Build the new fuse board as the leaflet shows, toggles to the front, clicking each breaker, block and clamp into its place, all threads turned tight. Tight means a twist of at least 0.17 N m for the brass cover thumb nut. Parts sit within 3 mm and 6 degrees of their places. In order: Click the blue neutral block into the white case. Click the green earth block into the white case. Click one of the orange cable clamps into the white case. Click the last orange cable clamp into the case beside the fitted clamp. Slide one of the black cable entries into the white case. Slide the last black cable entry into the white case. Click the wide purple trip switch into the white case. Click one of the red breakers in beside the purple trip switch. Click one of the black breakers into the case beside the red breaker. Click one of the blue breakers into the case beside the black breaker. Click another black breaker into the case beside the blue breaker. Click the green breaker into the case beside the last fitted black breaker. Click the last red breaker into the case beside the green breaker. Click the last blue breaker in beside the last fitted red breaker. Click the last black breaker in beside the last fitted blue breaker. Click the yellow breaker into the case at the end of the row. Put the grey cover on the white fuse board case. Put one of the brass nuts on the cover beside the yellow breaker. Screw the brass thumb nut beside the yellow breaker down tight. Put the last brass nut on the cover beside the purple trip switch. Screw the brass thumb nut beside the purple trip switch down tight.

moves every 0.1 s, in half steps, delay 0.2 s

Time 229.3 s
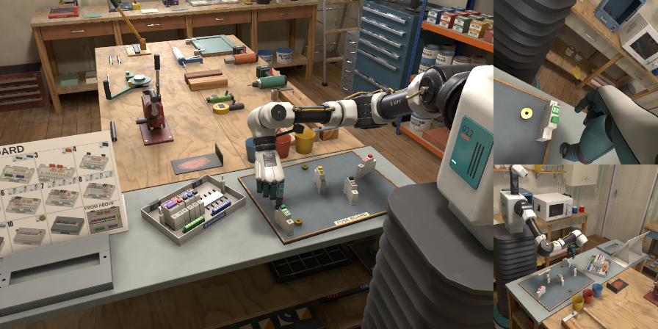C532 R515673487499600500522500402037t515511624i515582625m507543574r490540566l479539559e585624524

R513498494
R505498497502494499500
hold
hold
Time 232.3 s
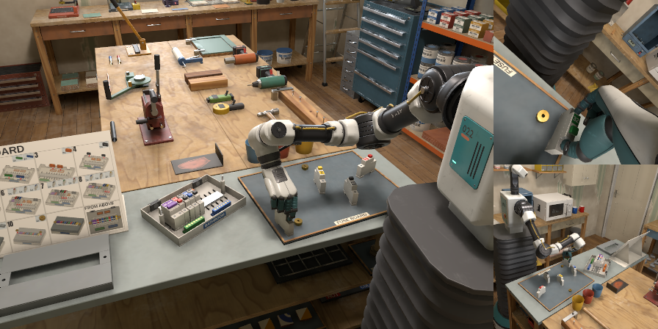C532 R522683485500600500544500410028t515517625i515575625m507543574r490540566l479539559e585634515

Rt500510498i501490498m500500498r500500498l500500499
Rt501517497i502484497m500500497r500500497l500500497
Rt501519496i502482496m500500497r500500497l501500497
R499486498t501520496i502481495m500500497r500500497
R499466498m500500497r500500497l501501498
R499438498m500500497r500500497l500500498
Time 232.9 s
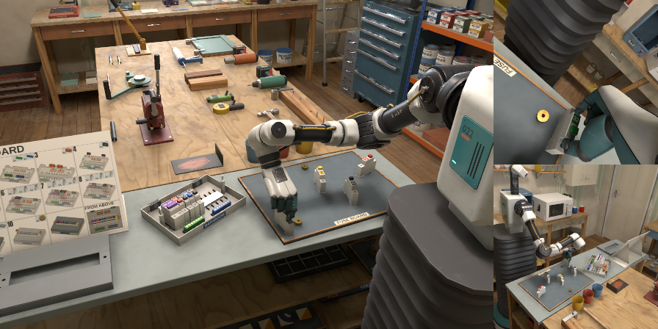C532 R522683485500600500544500410025t515519624i515573625m507543571r490540563l479539557e585634515

R500412497m500500497r500500497l500500498
R493404500500510500500t502520496m500500497r500501497l500500498
R479414508500528500500
R463440514500548500500m500500497r500501498l500501498
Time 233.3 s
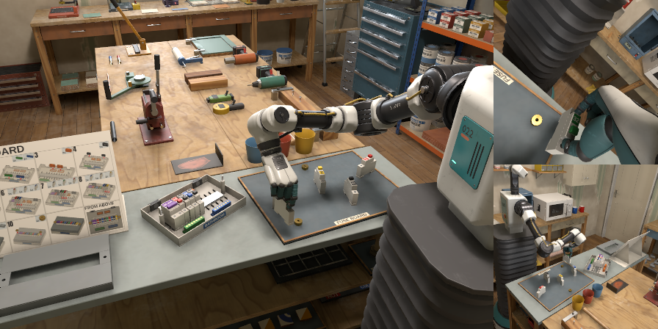C532 R521670485500600500544500410025t515518624i515573625m507543567r490540559l479539554e584627521

R454470518498560501500
R449492521498566501500
R446498521498568501500t501520496m500502499r499501499l500501499
R445500522500570500500
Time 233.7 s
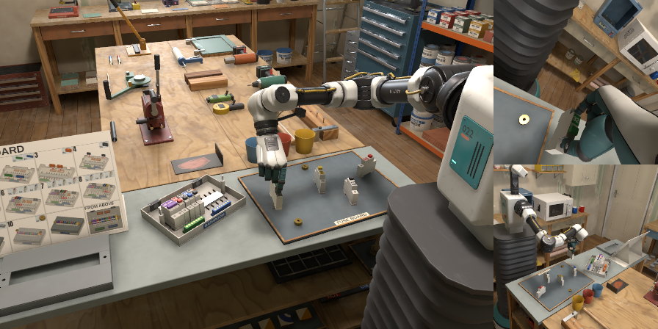C532 R514660488500600500513500401025t515518624i515573625m507543564r491541557l479540552e584611530

R445500522500570500500
R446500521501568502500
R446500521501568502500
R445500519501568502500
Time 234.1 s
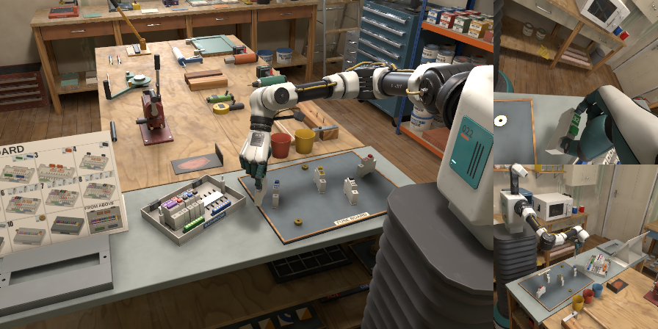C532 R503660493501600500466500406026t515518624i515573625m507545563r490542556l478541551e586604533

R445500519501568502500
R443500520501570502500
R443500520501570502500
R445500522501570502500
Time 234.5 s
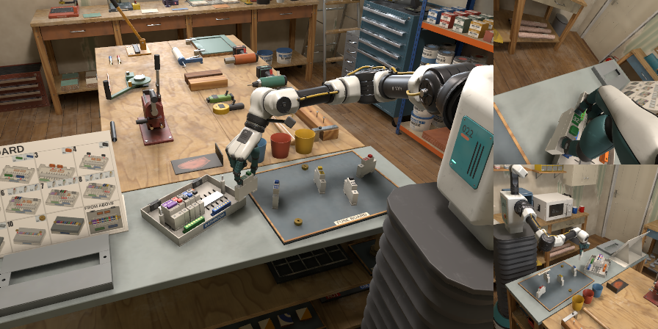C532 R493661498501600500428500431026t515518624i515573625m507545563r490542556l478541551e587607532

R446500521501570502500
R446500521501570502500
R445500519503570500500
R446500521503570500500
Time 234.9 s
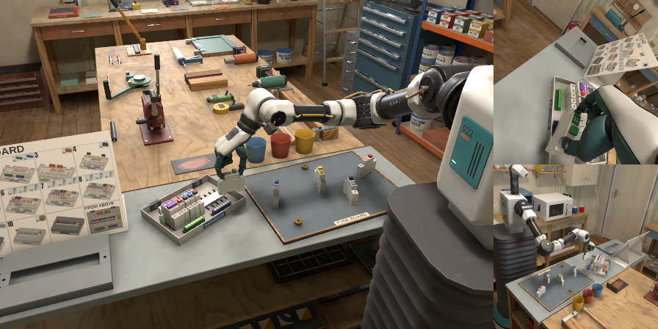C532 R482661502500600499404500471026t515518624i515573625m507545563r490542556l478541551e584623524

R446500521503570500500
R446500521503570500500
R448500520502568499500
R449500519502566499500
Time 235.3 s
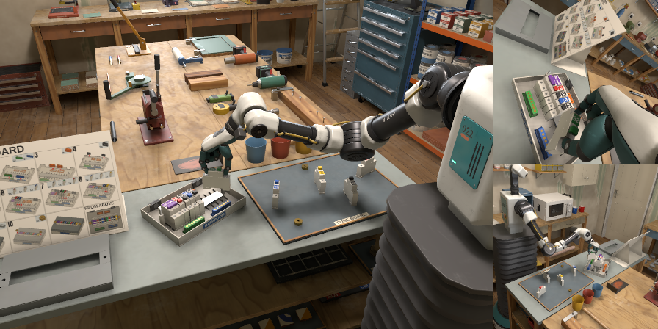C532 R471661507500600499402500518026t515518624i515573625m507545563r490542556l478541551e573638506

R454498518502564499500
R462498512504554499500
R473498507504540499500
R485498503503524500500
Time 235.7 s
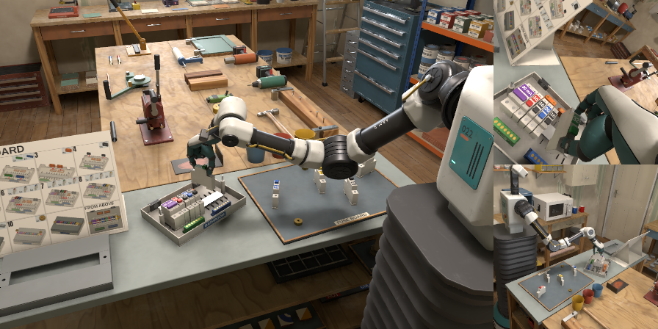C532 R461662512500600499419501558026t515518624i515573625m507545563r490542556l478541551e558641489

R496496501502512499500
hold
hold
hold
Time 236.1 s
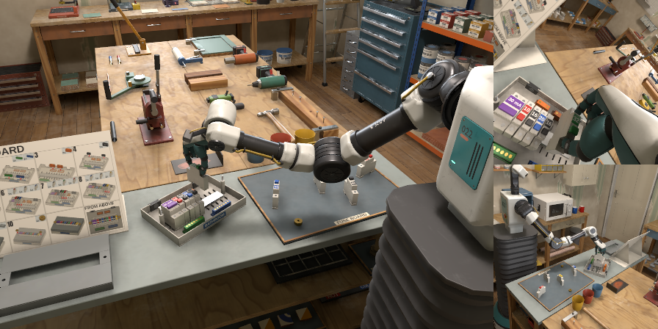C532 R457662513500600500429500570026t515518624i515573625m507545563r490542556l478541551e551639483

hold
hold
hold
R503494498
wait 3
R503516500
R501538502498500501500
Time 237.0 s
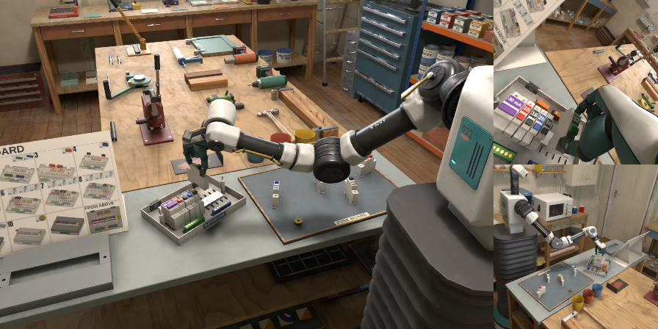C532 R458662513500600500429500570026t515518624i515573625m507545563r490542556l478541551e551638482

R502562499
R500568497
R501562494
R501548494
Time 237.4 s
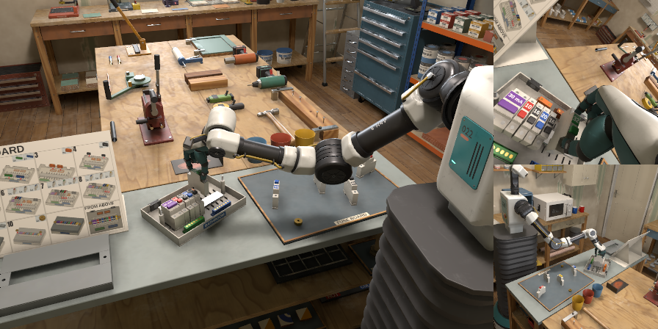C532 R457669513500600499428501570026t515518624i515573625m507545563r490542556l478541551e552640482

R500534497
R502526499
R502522499
R503522498
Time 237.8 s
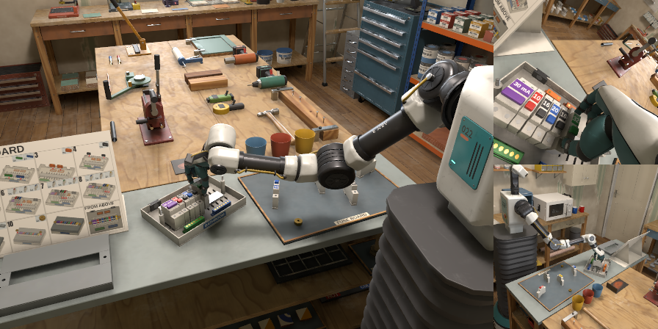C532 R457680513500600499428501570026t515518624i515573625m507545563r490542556l478541551e554642480

R503526498
R505530497
R505528497
R503522498
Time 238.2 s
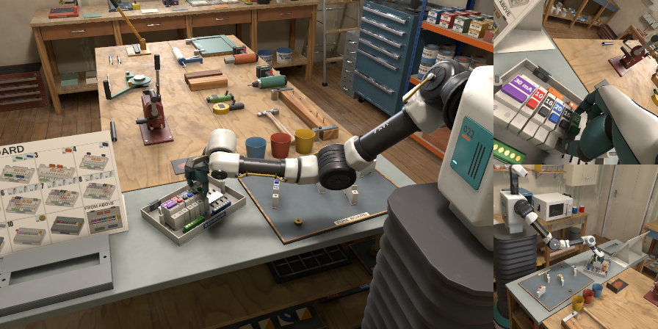C532 R457683513499600500429500570026t515518624i515572625m507545563r490542556l478541551e554642479

hold
hold
hold
R505512497
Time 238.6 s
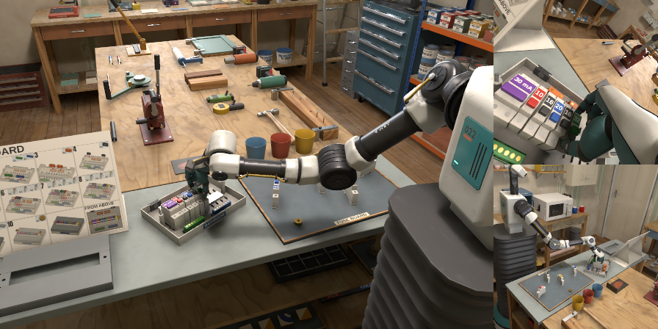C532 R457684513499600499429500570026t515518624i514572625m507545563r490542556l478541551e553642479

R503504498
R502496496
R502490496
R502490496
hold
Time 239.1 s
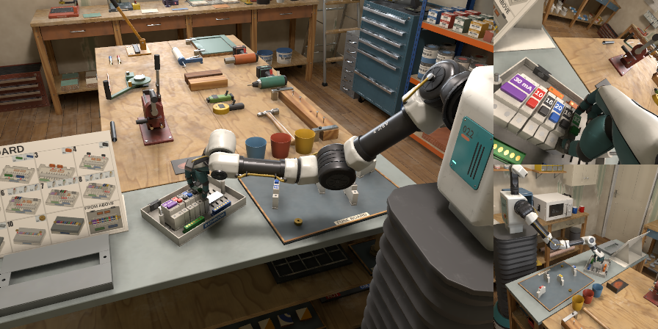C532 R457684513500600499429500570026t515518624i514572625m507545563r490542556l478541551e554642479

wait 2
Rt501515497i502486497r500501500
R503494498t501505499i501495499
R503496498t500499500i500501500r500499500
Rt500497500i500503500r500499500
Rt500495500i500504500
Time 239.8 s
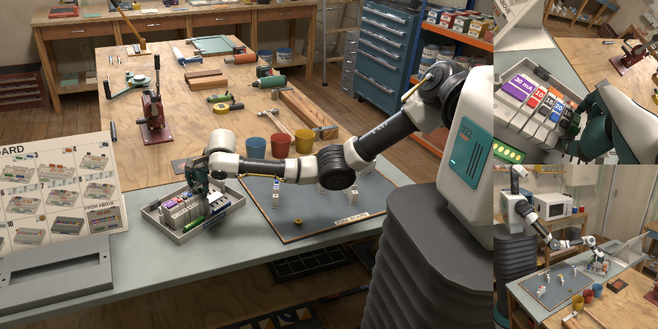C532 R457683513500600499429500570027t515518624i514574625m507545563r490543556l478541551e554642479

R502496499t500493500i500508500m500499505r500500503l500500503
R502486499t500495500i500506500m500498507r500499504l500499503
R504472499t500498500m500498508r500499507l501498506
R507452500500494500500m500500506
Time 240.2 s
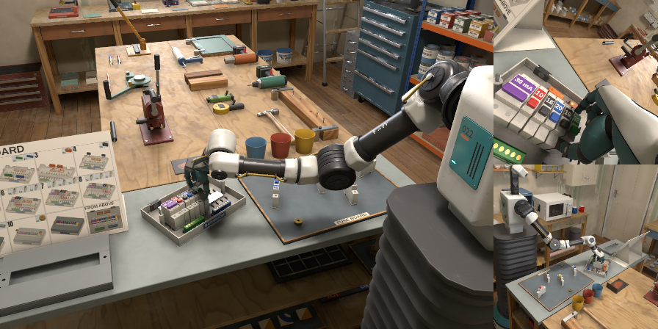C532 R457683513500600499429500570036t515512624i514581625m507544566r490541558l478541553e554642479

R516444501500484500500r500500504l500500503
R523454505500472500500m500500502r500500502l500500502
R532472507500462500500r500500502
R529486506500466500500
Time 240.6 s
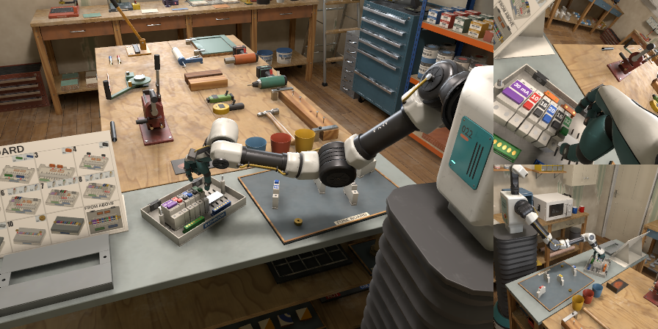C532 R458675513500600500424500565037t515511624i514582625m507544573r490540564l478540558e555642482

R521490505500476500500m500500501l500500501
R510494500500488500500
R503494498500494500500
hold
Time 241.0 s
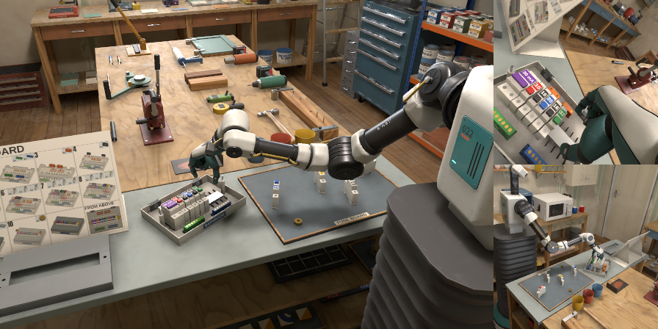C532 R463673515500600500412500548037t515511624i514582625m507543574r490540566l478539559e562642491

R502496499l501500500
hold
hold
hold
B497501493
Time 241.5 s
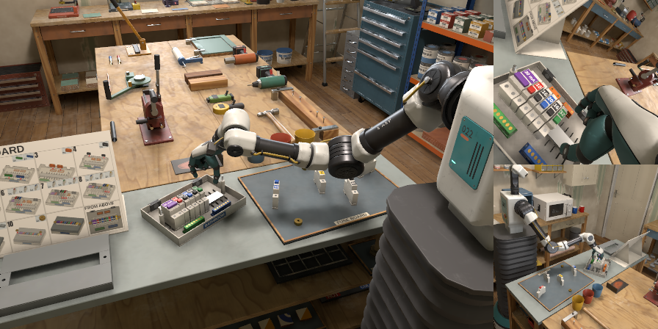C532 R463672515500600500412500547037t515511624i514582625m507543574r490540566l479539559e563642492

B492502479
B486504465
B481505453
B476507442
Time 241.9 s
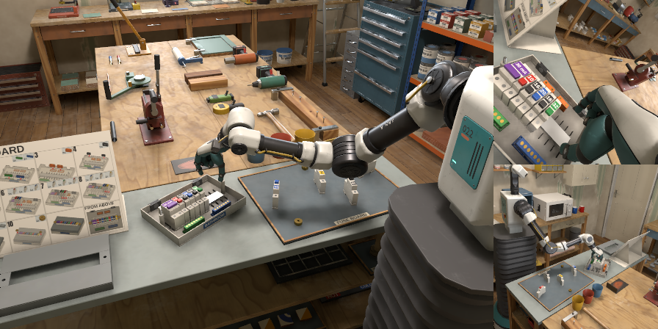C532 R469673520500600500414501551037t515511624i514582625m507543574r490540566l479539559e567642493

B473508434
B472509430
B472509428
B472509430
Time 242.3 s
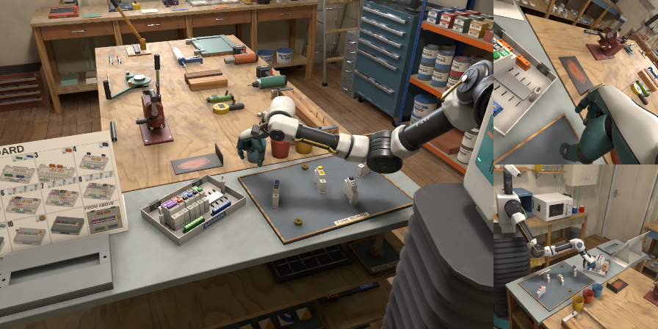C532 R504672543500600500424500565037t515511624i514582625m507543574r490540566l479539559e592642498

B473508433
B478507443
B482505453
B486504465
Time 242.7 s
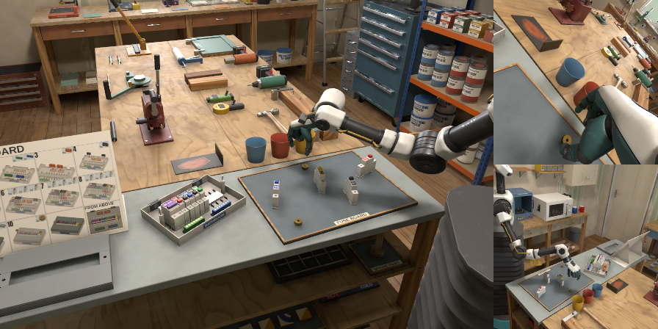C532 R545672559500600500439500579037t515511624i514582625m507543574r490540566l479539559e622642498

B492502480
hold
hold
hold
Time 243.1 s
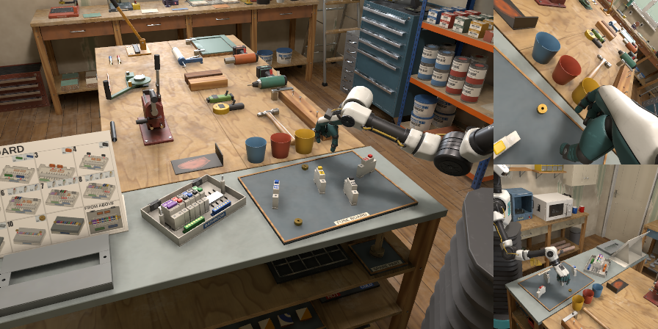C532 R564672564499600500447500585037t515511624i514582625m507543574r490540566l479539559e638642495

hold
hold
hold
R511496495500490500500
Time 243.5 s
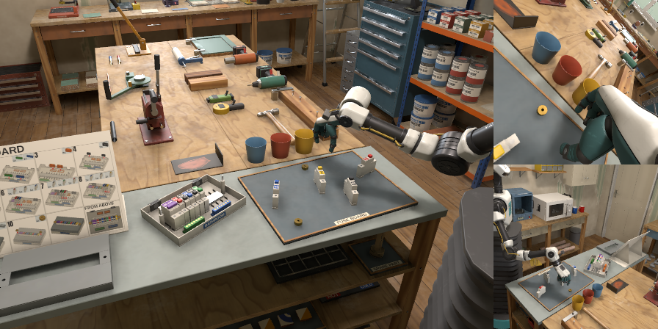C532 R563673564500600500447500585037t515511624i514582625m507543574r490540566l479539559e638642495

R518496494500478500500
R530496494500464500500
R539496489500452500500
R547496486500444500500
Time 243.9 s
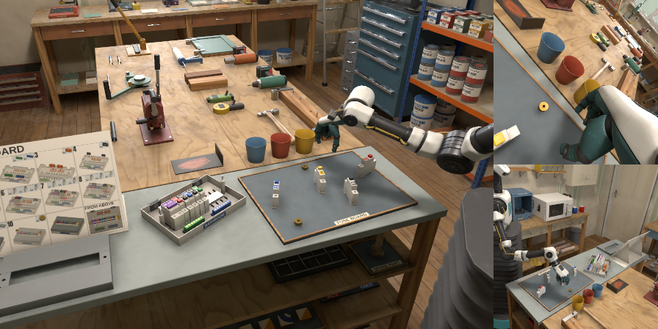C532 R565672564500600500439500579037t515511624i514582625m507543574r490540566l479539559e642642496

R551494486500438500500
R551494486498436501500
R551496486498436501500
R551496486498436501500
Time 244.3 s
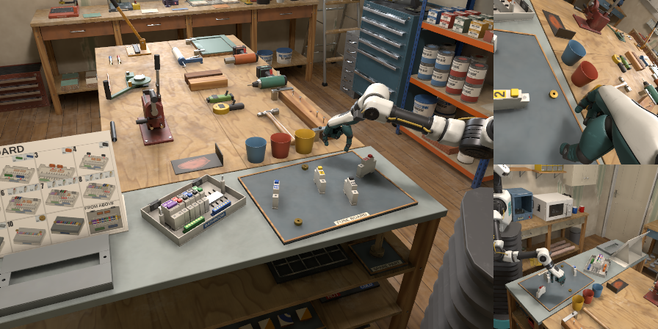C532 R574672562501600500414500550037t515511624i514582625m507543574r490540566l479539559e659636504

R551496486500436500500
R550494487500434500500
R550494487498436501500
R551494489498436501500
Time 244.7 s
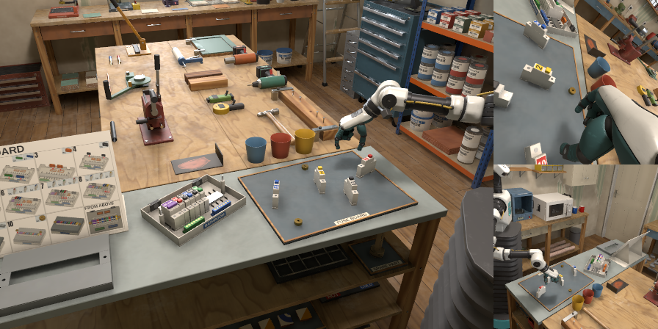C532 R584672559501600501400500509037t515511624i514582625m507543574r490540566l479539559e674620513

R552496487498436501500
R548496488498440501500
R544496489499446498500
R533496491499458498500
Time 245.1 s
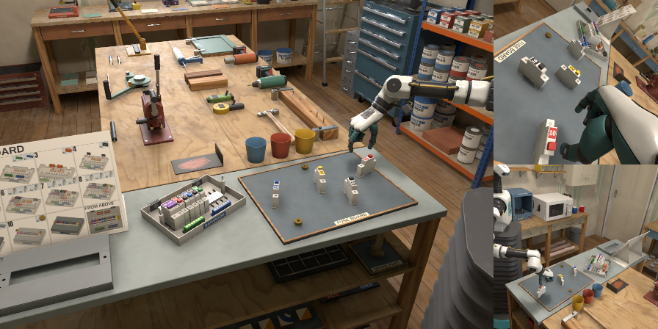C532 R594672557500600500406500466037t515511624i514582625m507543574r490540566l479539559e677610518

R523496491499470498500
R513496494500484500500
hold
hold
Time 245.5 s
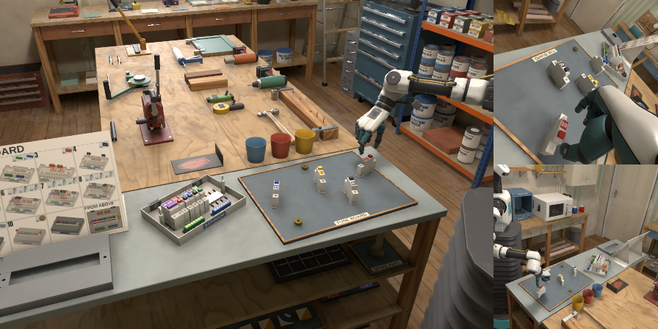C532 R600672556500600500418500443037t515511624i514582625m507543574r490540566l479539559e675610518

hold
hold
R499508498
R499522498
R499536498
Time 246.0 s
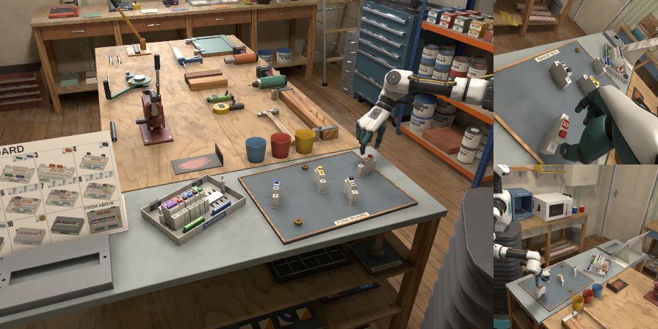C532 R600672556500600500419500442037t515511624i514582625m507543574r490540566l479539559e675609518

R499540498
R500534497
R500524497
R500512497
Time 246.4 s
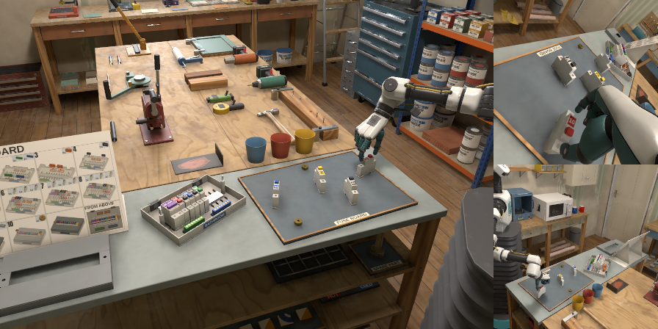C532 R600680556500600500419500442037t515511624i514582625m507543574r490540566l479539559e672615516

hold
hold
hold
Rt500505500i500495501
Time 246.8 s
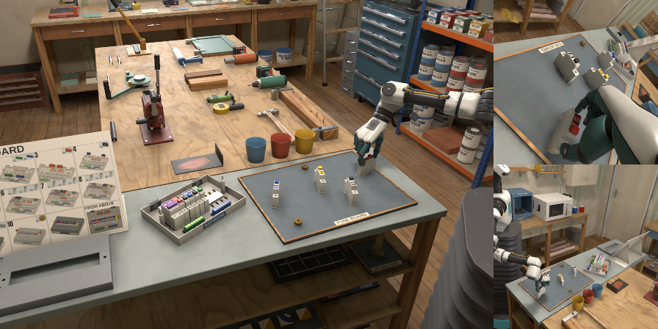C532 R600683556500600500419500442037t515511624i514582625m507543574r490540566l479539559e671618515

hold
Ri500495500
Rt500504500i500494500
Ri500494500
Rt500504500i500498500
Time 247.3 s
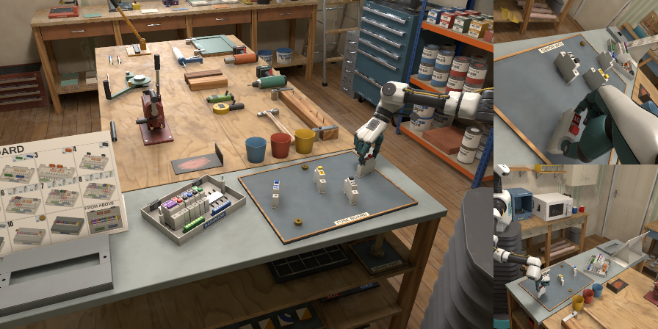C532 R600683556500600500419500442030t515515624i514577625m507543574r490540566l479539559e671618515

Ri501496499
Rt501510499i502489498m500500498r500500498l500500498
Rt501516497i502482496m500500497r500500497
Rt501519496i502481496m500500497r500500497l501500497
R500488497t501520496i502480496m500500497r500500497
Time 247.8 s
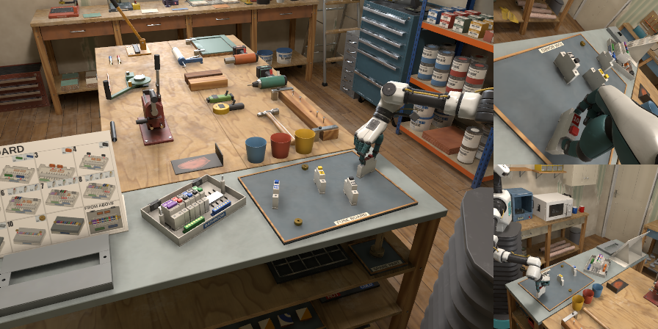C532 R600683556500600500419500442026t515518625i515574625m507543574r490540565l479539559e671618515

R500474497t502519496i503480495m500500497r500500497l501500498
R499452498m500500497r500500497l500500498
R499432498m500500497r500500497l500500498
R499420496
